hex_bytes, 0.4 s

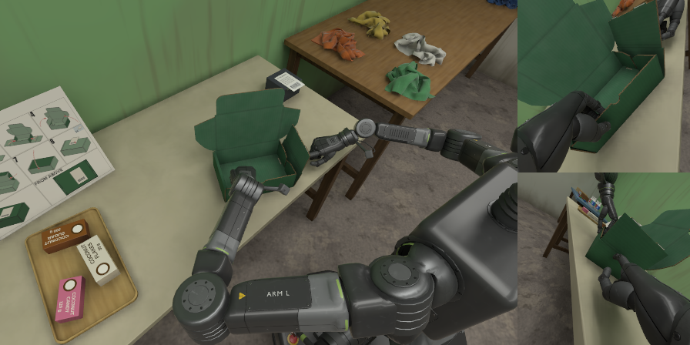R 288 856 705, -32 94 -9, -91 -33 -25, 0, tips 39 84 86, 28 145 93, 5 41 64, -10 38 58, -21 38 54. L 41 811 547, 0 99 11, 3 11 -99, 0, tips 16 -45 123, 21 -58 125, 3 -53 125, -12 -50 121, -28 -52 110. Base. Camera 1644, 8 79 61, 100 -10 0

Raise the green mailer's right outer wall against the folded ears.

7098856528EB8706A4FFF8008008007E17A388A8008008008008008008008008007FA7FE804800800800FFF800800800800800800800800800800800800800800800800800800
